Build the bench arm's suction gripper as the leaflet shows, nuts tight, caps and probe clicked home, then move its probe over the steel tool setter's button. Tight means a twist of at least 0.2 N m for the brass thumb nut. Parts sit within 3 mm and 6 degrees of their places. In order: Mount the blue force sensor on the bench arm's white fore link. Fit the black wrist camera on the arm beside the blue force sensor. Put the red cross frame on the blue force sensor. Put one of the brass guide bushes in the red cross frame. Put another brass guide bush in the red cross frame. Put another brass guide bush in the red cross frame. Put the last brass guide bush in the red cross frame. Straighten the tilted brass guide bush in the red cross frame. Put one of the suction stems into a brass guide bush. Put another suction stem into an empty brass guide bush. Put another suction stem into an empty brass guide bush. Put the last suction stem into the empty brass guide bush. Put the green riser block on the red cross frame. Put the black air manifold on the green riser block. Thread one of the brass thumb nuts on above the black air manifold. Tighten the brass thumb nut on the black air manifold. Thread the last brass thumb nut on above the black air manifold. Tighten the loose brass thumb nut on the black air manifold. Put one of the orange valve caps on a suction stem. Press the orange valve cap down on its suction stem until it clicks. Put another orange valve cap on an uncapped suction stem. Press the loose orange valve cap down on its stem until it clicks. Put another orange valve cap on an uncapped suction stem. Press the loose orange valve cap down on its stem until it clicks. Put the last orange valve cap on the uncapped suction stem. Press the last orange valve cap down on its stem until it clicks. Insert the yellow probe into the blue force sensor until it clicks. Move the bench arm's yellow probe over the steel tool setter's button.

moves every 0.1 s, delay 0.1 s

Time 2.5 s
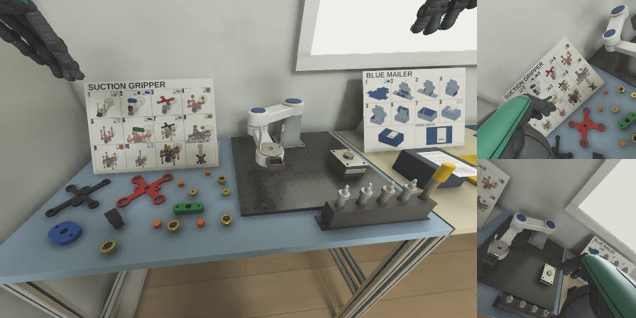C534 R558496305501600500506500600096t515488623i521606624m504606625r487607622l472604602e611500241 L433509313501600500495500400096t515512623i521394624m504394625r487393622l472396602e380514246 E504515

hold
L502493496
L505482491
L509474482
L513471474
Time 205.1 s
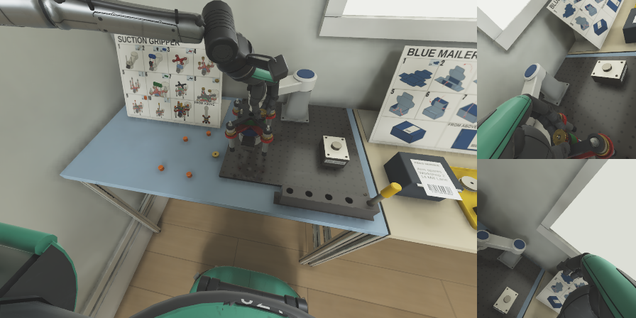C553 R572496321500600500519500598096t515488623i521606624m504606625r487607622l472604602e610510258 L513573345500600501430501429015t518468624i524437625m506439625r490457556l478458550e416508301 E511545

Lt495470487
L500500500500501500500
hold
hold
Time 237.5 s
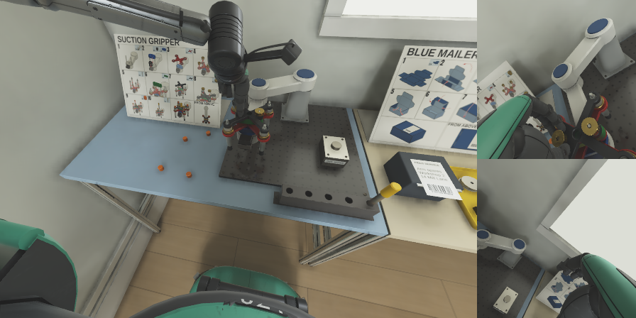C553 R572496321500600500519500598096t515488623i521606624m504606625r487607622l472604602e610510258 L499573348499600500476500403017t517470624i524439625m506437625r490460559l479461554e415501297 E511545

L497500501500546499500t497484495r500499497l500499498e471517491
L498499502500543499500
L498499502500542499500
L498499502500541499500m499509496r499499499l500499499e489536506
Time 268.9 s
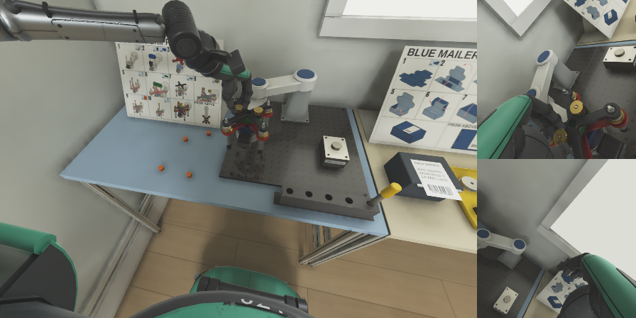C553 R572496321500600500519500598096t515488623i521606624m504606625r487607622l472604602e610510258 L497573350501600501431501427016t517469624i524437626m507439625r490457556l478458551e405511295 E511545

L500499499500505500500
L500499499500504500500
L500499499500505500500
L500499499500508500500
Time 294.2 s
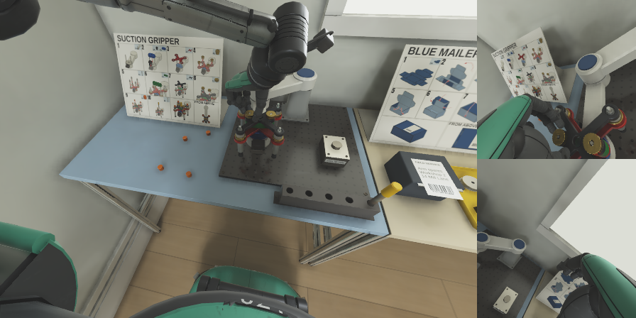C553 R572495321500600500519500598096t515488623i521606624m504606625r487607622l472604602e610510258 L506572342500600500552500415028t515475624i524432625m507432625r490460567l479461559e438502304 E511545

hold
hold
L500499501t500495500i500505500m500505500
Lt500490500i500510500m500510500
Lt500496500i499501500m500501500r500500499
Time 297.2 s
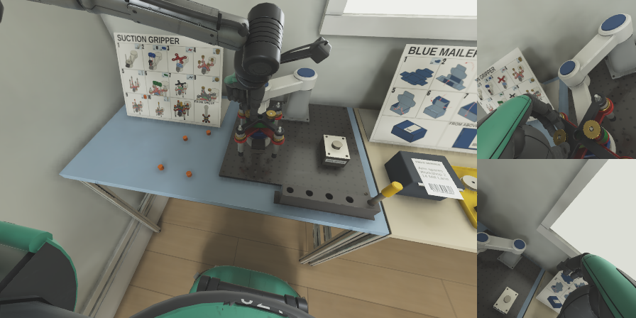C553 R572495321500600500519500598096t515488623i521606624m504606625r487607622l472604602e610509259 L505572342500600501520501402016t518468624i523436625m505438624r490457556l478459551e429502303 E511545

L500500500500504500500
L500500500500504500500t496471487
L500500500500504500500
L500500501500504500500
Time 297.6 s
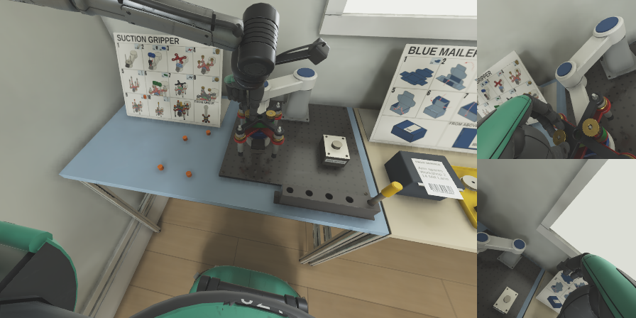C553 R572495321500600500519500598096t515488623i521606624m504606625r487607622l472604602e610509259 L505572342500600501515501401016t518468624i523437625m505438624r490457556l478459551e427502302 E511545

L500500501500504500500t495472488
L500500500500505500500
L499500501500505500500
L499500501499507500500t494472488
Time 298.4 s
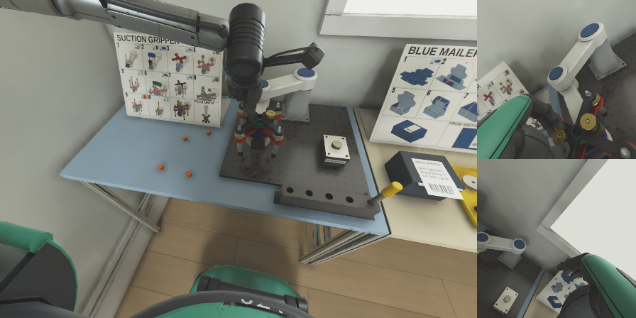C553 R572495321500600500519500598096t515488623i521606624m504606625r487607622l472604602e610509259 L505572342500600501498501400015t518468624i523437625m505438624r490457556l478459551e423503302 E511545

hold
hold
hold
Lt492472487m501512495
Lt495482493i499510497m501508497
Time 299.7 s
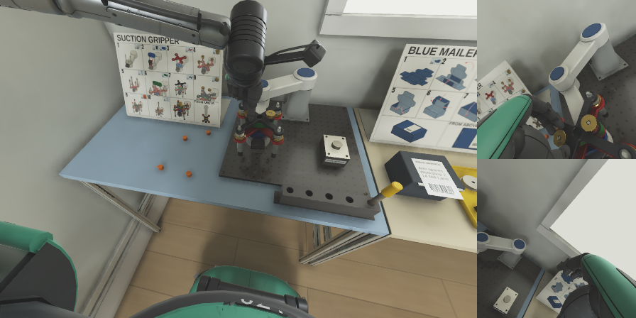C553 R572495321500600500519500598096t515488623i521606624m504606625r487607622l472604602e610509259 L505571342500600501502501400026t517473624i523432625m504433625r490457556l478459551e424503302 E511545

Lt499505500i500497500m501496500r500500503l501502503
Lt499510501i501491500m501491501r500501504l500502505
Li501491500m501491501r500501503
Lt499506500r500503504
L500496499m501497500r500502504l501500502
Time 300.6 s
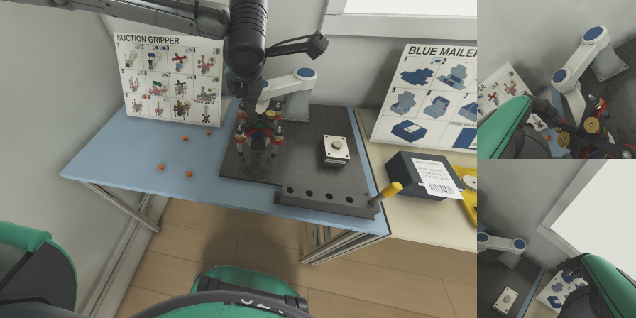C553 R572495321500600500519500598096t515488623i521606624m504606625r487607622l472604602e610509259 L505566342500600501502501400046t515483624i524423625m506422625r490461564l479461558e423501300 E511545

L500487499
L500495500r500499501
Le500496498
hold
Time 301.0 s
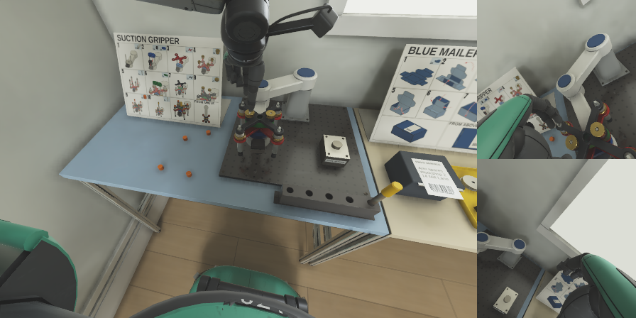C553 R572495321500600500519500598096t515488623i521606624m504606625r487607622l472604602e610509259 L505561342500600501502501400046t515483624i524423625m506422625r490460566l479461559e423499299 E511545

L500500500
Lt500501500i500499500
Lt500505501i499494501m499507497
Lt500514501i496484501m499522485
Lt500522500i495477499m499532465
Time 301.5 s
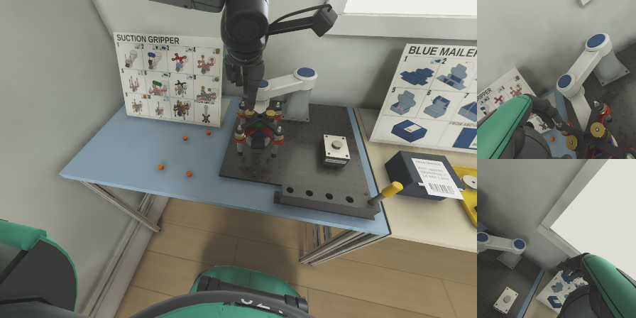C553 R572495321500600500519500598096t515488623i521606624m504606625r487607622l472604602e610509259 L505561342500600501502501400049t515486625i523419626m506426624r490460566l479461559e423499299 E511545

Lt500523498i494479497m500525457
Li495487497m501512466
Lm501502487
Lm501500494
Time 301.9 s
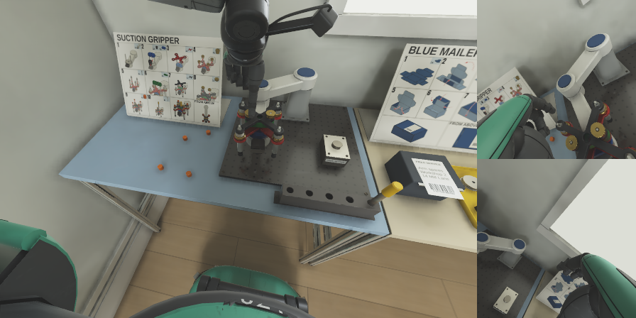C553 R572495321500600500519500598096t515488623i521606624m504606625r487607622l472604602e610509259 L505561342500600501502501400069t515510624i517396624m506456580r490460566l479461559e423499299 E511545

hold
hold
L491502497500507500500t500490501i499512502
L480507494500514500500t500484501i499518502
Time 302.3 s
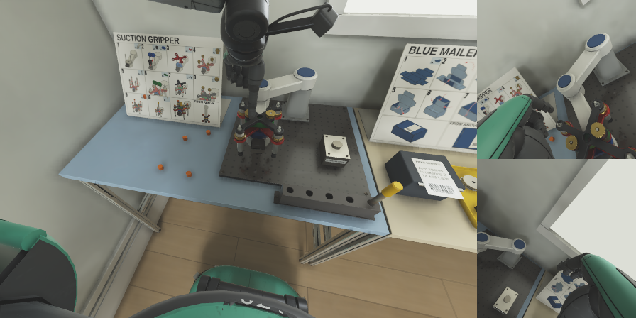C553 R572495321500600500519500598096t515488623i521606624m504606625r487607622l472604602e610509259 L505561342500600501501501400071t515512623i516394624m507456574r490460566l479461559e420500299 E511545

L470519492500521500500t500485501i500517501
L464530490500525500500t500488500i500512500
L462536488500527499500t500487500i500512500
L462538488500528499500t500486500i500512500e450533469
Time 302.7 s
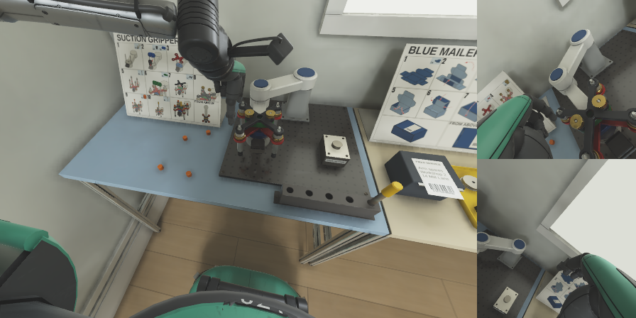C553 R572495321500600500519500598096t515488623i521606624m504606625r487607622l472604602e610509259 L492571339500600501469501405043t515493624i515415625m507456574r490460566l479461559e400510291 E511545

L462538488500528500500t500495500i500504500e456529465
L463537488500528500500t501486498i502513498m500500497r500500498l500500498e461534464
L463537488499528500500t500499500i500502500m499500500r499500500l500500501e469537464
L462538489500528500500t500498500m500500501l500500501e476531466
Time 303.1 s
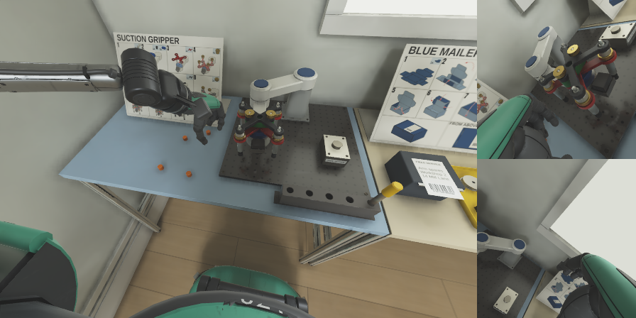C553 R572495321500600500519500598096t515488623i521606624m504606625r487607622l472604602e610509259 L476587334500600501434501425022t515480624i516428625m507456573r490460565l478461558e383525276 E511545

L463538490500527500500r500500501e483524470
L465537490500526500500e488516477
L470534491500522500500
L477530493501518500500
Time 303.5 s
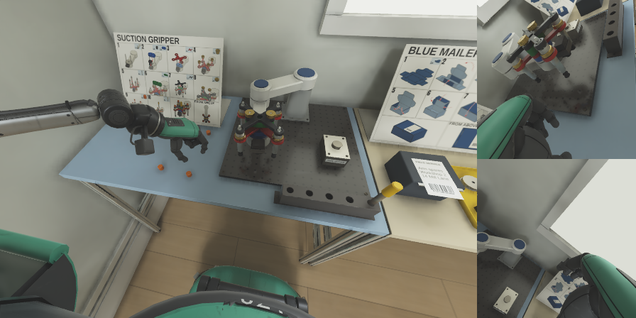C553 R572495321500600500519500598096t515488623i521606624m504606625r487607622l472604602e610509259 L461603329501600501411501455025t515481624i515426625m507456575r490460566l478461560e378532266 E511545

L486526496500511501500
L493520498500505501500
L498511500500502500500
L500504500
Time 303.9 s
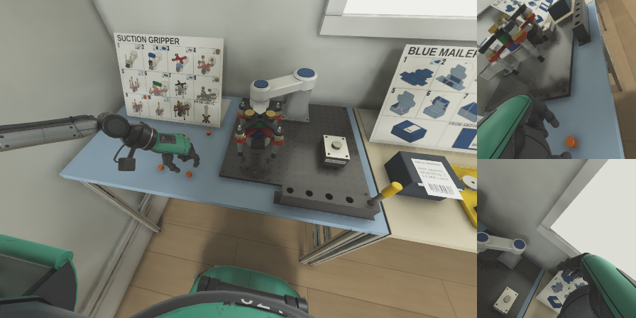C553 R572495321500600500519500598096t515488623i521606624m504606625r487607622l472604602e610509258 L456613328500600501406501467025t515481624i515425625m507456575r490460566l478461560e378534267 E511545

hold
hold
L501504499t500497500i500503500
L501508498t500495500i500505500
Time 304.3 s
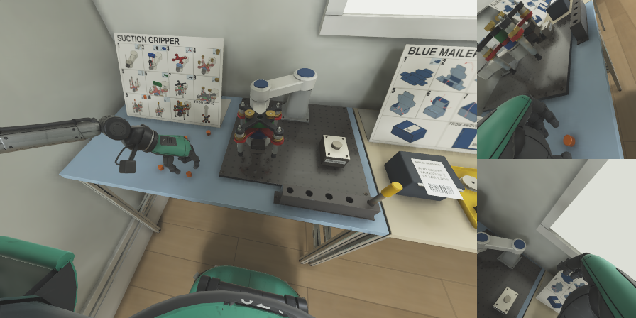C553 R572495321500600500519500598096t515488623i521606624m504606625r487607622l472604602e610509259 L456614328501600501405501468024t515480624i515426625m507456575r490460566l478461560e378534267 E511545

L501511498
L500510499t500496500i500505500
L500508500t500496500i500505500
L500505500i500505500
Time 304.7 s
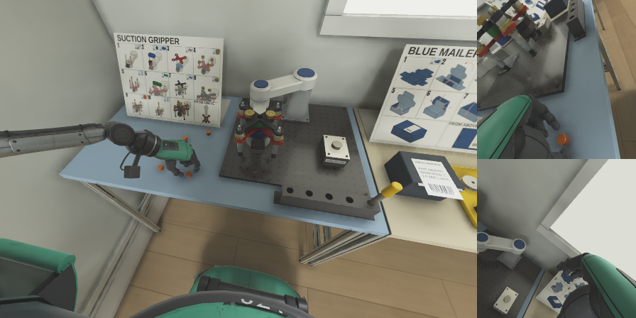C553 R572495321500600500519500598096t515488623i521606624m504606625r487607622l472604602e610509259 L456618328500600501405501468016t515475624i515432625m507456575r490460566l478461560e379534269 E511545

Lt500496500i500505500
Lt499496500i500505500
Lt499496500i500505500
Lt500496500i501505500
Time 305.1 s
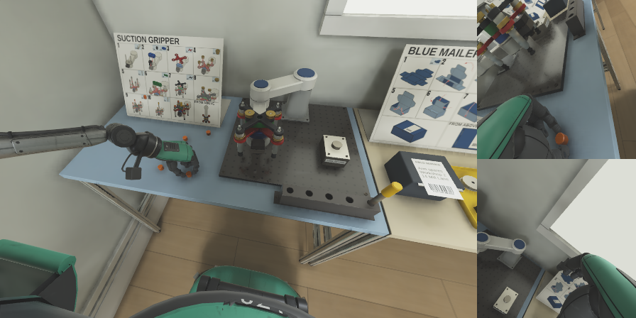C553 R572495321500600500519500598096t515488623i521606624m504606625r487607622l472604602e610509259 L456619327501600501405501468009t515471624i515437626m507456575r490460566l478461560e379534269 E511545

Lt500496500i501505500
Lt500499500i500502500
Lt501495499i501506498m500500499r500500499l501500499
Lt501490497i501510496m500500497r500500497l501500497
Lt501487496i502513495
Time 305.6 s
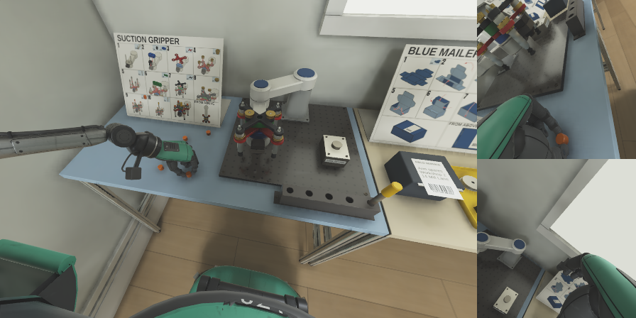C553 R572495321500600500519500598096t515488623i521606624m504606625r487607622l472604602e610509259 L456619327501600501405501468005t515469625i516441625m507456574r490460565l479461559e379534269 E511545

Li502511496m500500497r500500497l501500497
L500498500t501487496i502512496m500500497r500500497l501500497
L500490500m500500497r500500497
L501479500m500500497r500500497l500500498
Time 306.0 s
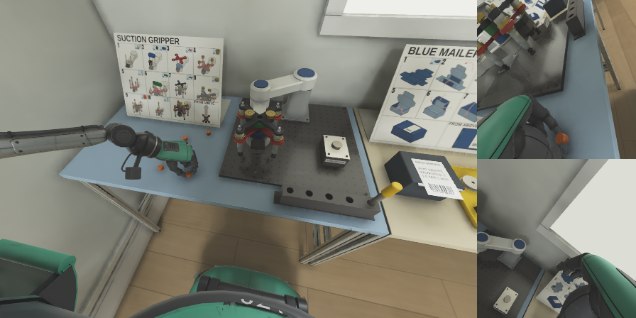C553 R572495321500600500519500598096t515488623i521606624m504606625r487607622l472604602e610509259 L456618327500600501405501468004t515468624i516441625m507456570r490460561l479461555e379534268 E511545

L503465502m500500497r500500497l500500498
L506455504
L511451507m500500497r500499497l500499498
L517450511
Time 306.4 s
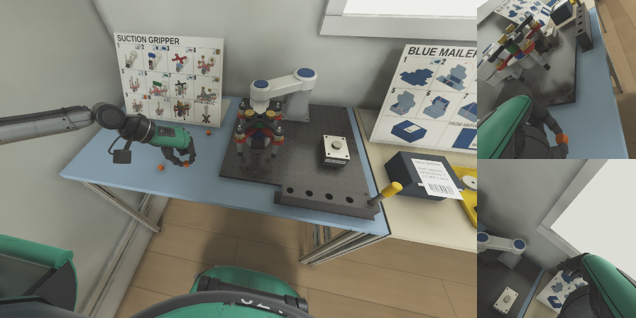C553 R572495321500600500519500598096t515488623i521606624m504606625r487607622l472604602e610509259 L459600329501600501405501468004t515468624i516441625m507456567r491460558l479460553e378532266 E511545

L523452515m500500497
L528456519
L533462521m500499498r499499499l500499499
L537466523e524479536
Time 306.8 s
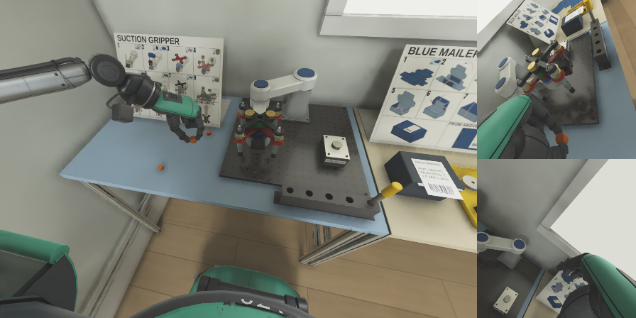C553 R572495321500600500519500598096t515488623i521606624m504606625r487607622l472604602e610509259 L470582336501600501405501468004t515468624i516441625m507455564r490459557l479460552e383527276 E511545

L539470525
L540472526r500498499l500499500
L541474526
L540476525
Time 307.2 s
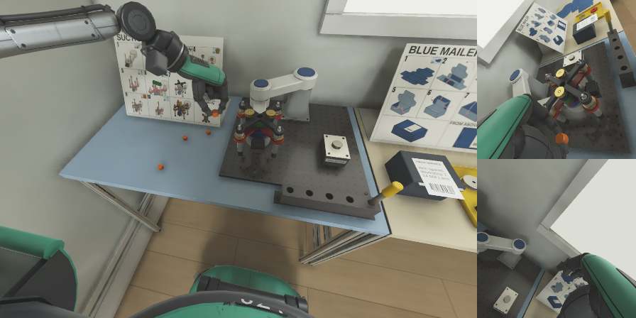C553 R572495321500600500519500598096t515488623i521606624m504606625r487607622l472604602e610509259 L487569347501600500405501468005t515468624i516441625m507455563r490457556l478458551e396518291 E511545

L535482522
L530488519
L520499513
L510509507
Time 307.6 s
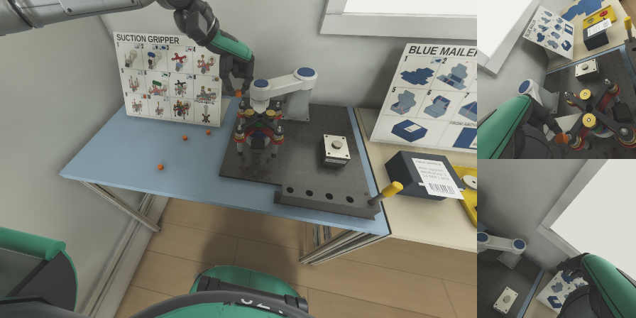C553 R572495321500600500519500598096t515488623i521606624m504606625r487607622l472604602e609509259 L500564355501600500405501468005t515468624i516441625m507455563r490457556l478458551e409516299 E511545

L503509502
hold
hold
hold
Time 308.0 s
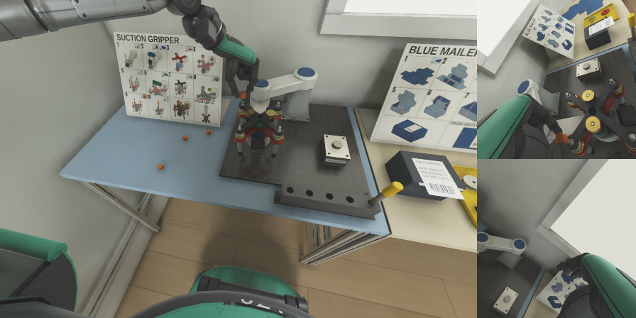C553 R572495321500600500519500598096t515488623i521606624m504606625r487607622l472604602e610509259 L501566356501600501405501468005t515468624i516441625m507455563r490457556l478458551e410517300 E511545

L500504500500500501500e501498500
L501507500e503496501
L501507500e502500501
L500506500
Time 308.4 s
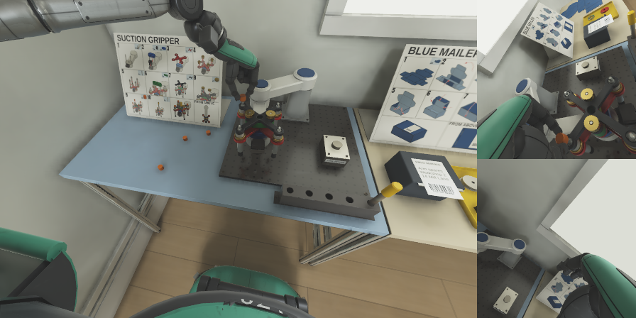C553 R572495321500600500519500598096t515488623i521606624m504606625r487607622l472604602e610509259 L501569356500600501405500468005t515468624i516441625m507455563r490457556l478458551e410516300 E511545

L500505500
L500505500
L500504499
L500503500
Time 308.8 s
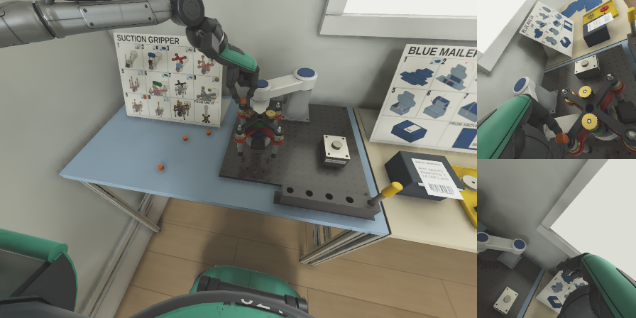C553 R572495321500600500519500598096t515488623i521606624m504606625r487607622l472604602e610509259 L501571356500600501405500468005t515468624i516441625m507455563r490457556l478458551e410517301 E511545

L500502500
hold
hold
Lt501490497i501510497
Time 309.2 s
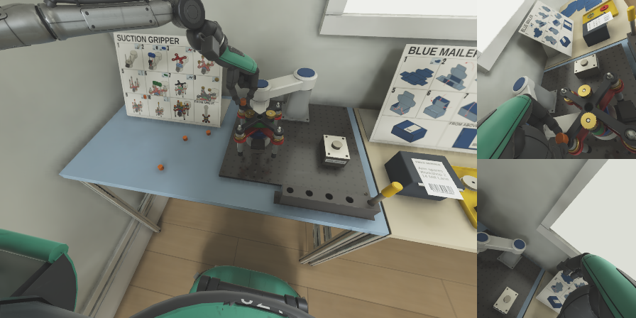C553 R572495321500600500519500598096t515488623i521606624m504606625r487607622l472604602e610509259 L501572356500600501405500468005t515468624i516441625m507455563r490457556l478458551e410518301 E511545

Lt500497499i500503499
L500498500t500501500i500499500
L499495499t500501500i500499500
L499492499t500502500i500498500
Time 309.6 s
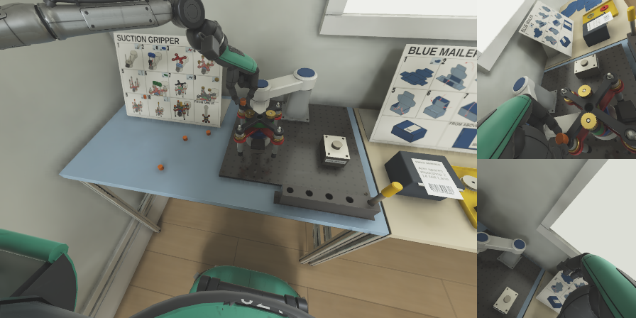C553 R572495321500600500519500598096t515488623i521606624m504606625r487607622l472604602e610509259 L501571356500600501405500468007t515469624i516439626m507455563r490457556l478458551e410517300 E511545

L499491499t500502500i500498500
L499492500t500503500i499497500
L500494500t500502500i499497500m500500502r500501502l500501501
L500496500t500501500m500502506r500504504l501502505
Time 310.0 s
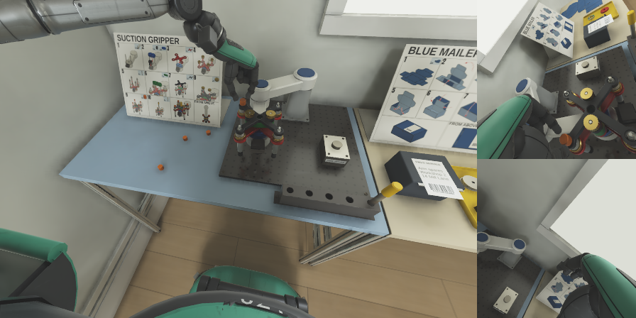C553 R572495321500600500519500598096t515488623i521606624m504606625r487607622l472604602e610509259 L501568356500600501405500468011t515472624i515436626m507455563r490457556l478458551e410517300 E511545

Li500498500m500501504r500501505l500501503
Lm499501507r500501503l501501506
Lr500499505
Lt500497500i500504500m499500506r500501506l501501504
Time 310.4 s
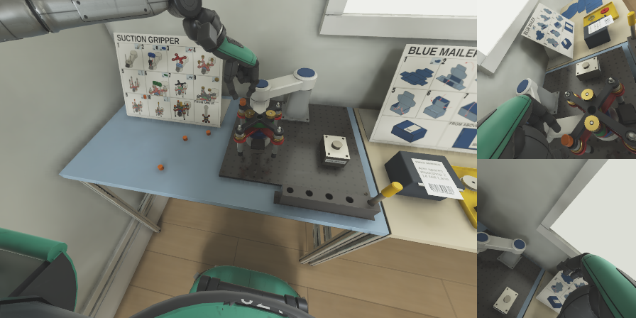C553 R572495321500600500519500598096t515488623i521606624m504606625r487607622l472604602e610509259 L501567356500600501405500468012t515472624i515434626m506457571r490459561l479460557e410517300 E511545

L500500500500500499500t500495500i500506500
L501499499i500506500m500500502
Lt500496500i501506500
L500500500t500496500i501506500
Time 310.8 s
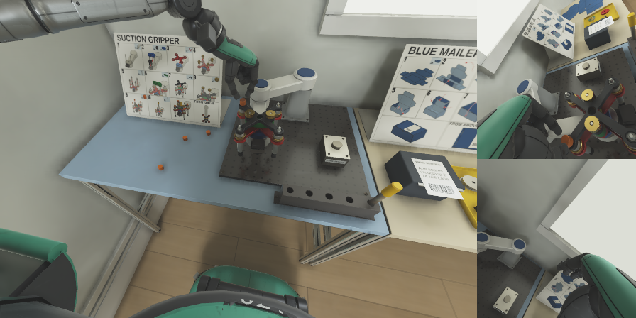C553 R572495321500600500519500598096t515488623i521606624m504606625r487607622l472604602e610509259 L501567356501600501405501468005t515468624i515440626m506457574r490460566l479461559e410517300 E511545

Lt500496500i501506500
L500501500t500496500i500506499
L500502500t500496500i500505499
L500504499t500496500
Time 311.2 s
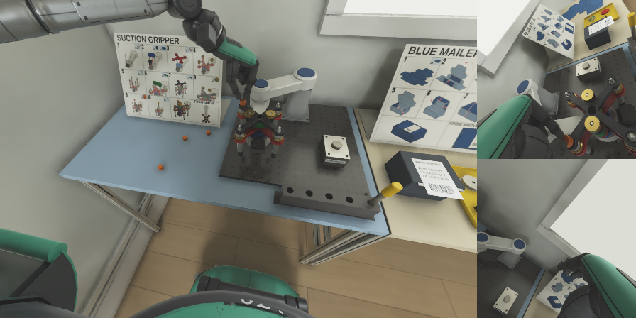C553 R572495321500600500519500598096t515488623i521606624m504606625r487607622l472604602e610509259 L501568356501600501405501468000t515463624i516447626m506457574r490460566l479461559e410517300 E511545

L500507499t500496500
L500508500t500495500i500501500
L499511500t501496499i501504499
L499514500t501493497i501507497m500500498r500500498l500500499
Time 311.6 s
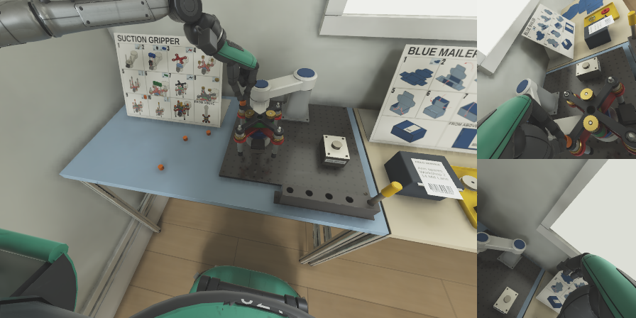C553 R572495321500600500519500598096t515488623i521606624m504606625r487607622l472604602e610510259 L501569356502600502405502468000t515461625i517448626m506457574r490460566l479461559e410518301 E511545

L500515500t501493497i501508497m500500497r500500497l500500498
L499516500t501492497i501509497m500500497l500500497e501501501
Lt502490497i502510497m500500497r500500497
Lt502489497i502511496m500500497r500500497l501499498
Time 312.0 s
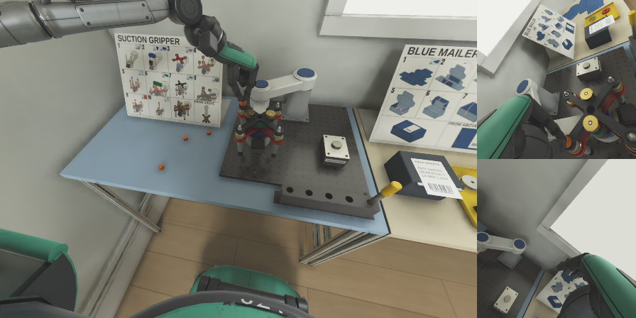C553 R572495321500600500519500598096t515488623i521606624m504606625r487607622l472604602e610510259 L501569356502600502405503468000t514461624i517449626m506457571r490460563l479461556e410517301 E511545

L499511500t502488496i502512495m500500497r500500497l501499498
L499506500t502487495i502513494m500500497r500499497l500499498
L499501500
L499497500t502485494i503516493m500500497r500499498l500500498
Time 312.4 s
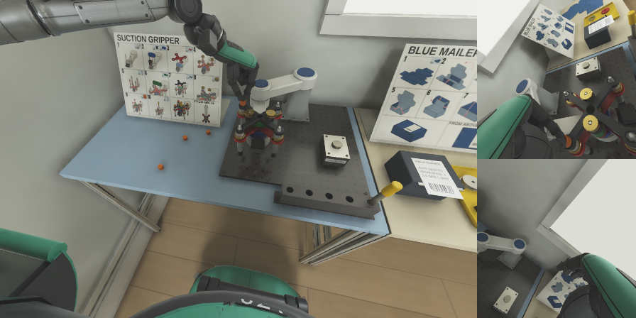C553 R572495321500600500519500598096t515488623i521606624m504606625r487607622l472604602e610509259 L501569356501600501405501468000t514460624i516448625m506456567r490459560l479459554e409517300 E511545

hold
Lt502484494i503517493m500499497r500499498l500499498
L500498499t502488495i502514494
Lt502487495l500499499
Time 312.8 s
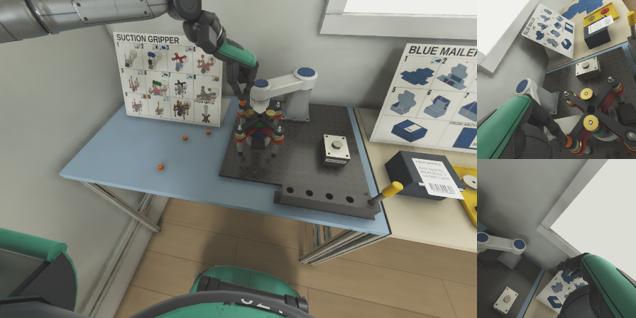C553 R572495321500600500519500598096t515488623i521606624m504606625r487607622l472604602e610509259 L501568356501600501405501468000t514459623i517450625m506456564r490458557l478459552e410517300 E511545

Lt502486495i502515494r499499499
L500500500t503485494i503515493r499499499l500500499
Lt503488495i502513494l501500500
L500499500t501498498i498504497m500501504r500501504l501502502
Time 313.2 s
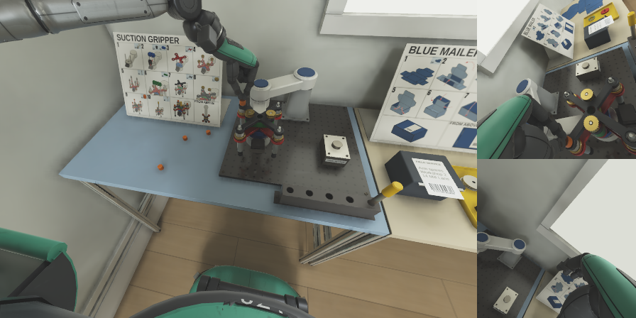C553 R572495321500600500519500598096t515488623i521606624m504606625r487607622l472604602e610509259 L501568355501600501405501468000t514459623i518450625m506455564r490458557l478458551e410517300 E511545

Lt501509500i498489500m500501509l501502506
Lt500513501i498484501m500501509r500502507l501502507
Lm500500506r500501505l500501505
L500501500t500507501i498492501r500501505l500500503
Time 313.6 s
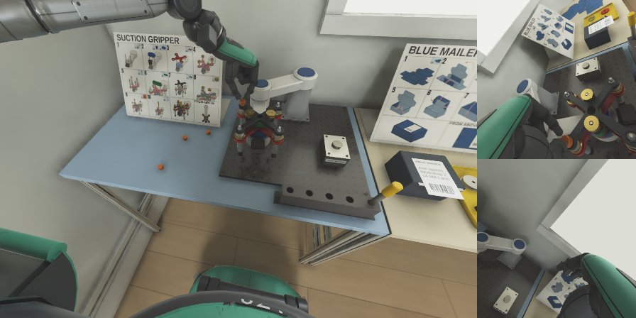C553 R572495321500600500519500598096t515488623i521606624m504606625r487607622l472604602e610509259 L501568356501600501405501468008t514470624i516436626m506457573r490460564l479461558e410517300 E511545

L500504500m500500501r500500502
L500508500m500500501
L500509499
L500507499
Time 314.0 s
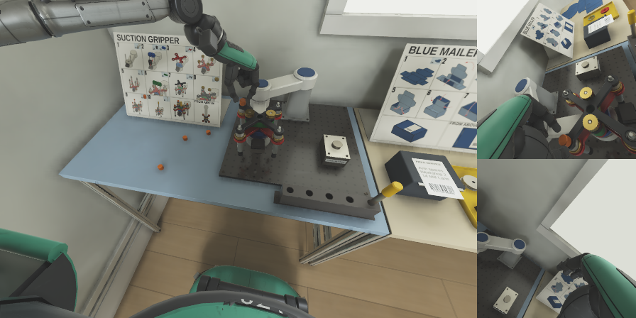C553 R572495321500600500519500598096t515488623i521606624m504606625r487607622l472604602e610509259 L501570356501600501405501468012t515473624i515434626m506457574r490460566l479461559e410518300 E511545

L499504500
hold
L500500500
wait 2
L500499500t500495500i500506500
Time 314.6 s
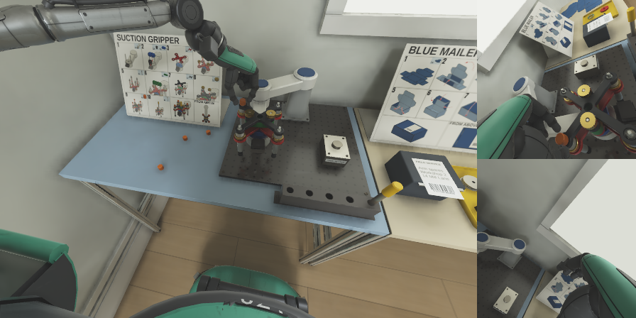C553 R572495321500600500519500598096t515488623i521606624m504606625r487607622l472604602e610509259 L501572356501600501405501468012t515473624i515434626m506457574r490460566l479461559e410518300 E511545

hold
Lt500495500i500506500
Lt500496500i501506500
Lt501498499i501505498
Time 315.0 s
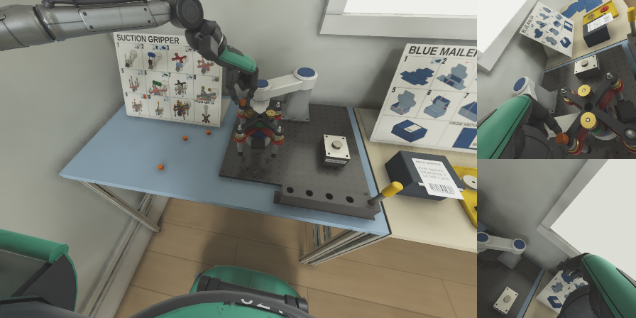C553 R572495321500600500519500598096t515488623i521606624m504606625r487607622l472604602e610509259 L501571356501600501405501468006t515469625i515439626m506457574r490460566l479461559e410518300 E511545

Lt501492497i502510496m500500498r500500499l500500499
L500499499t501486495i502514494m500500497r500500497l501500497
L500498499t501485495
L500497500m500500497r500500497
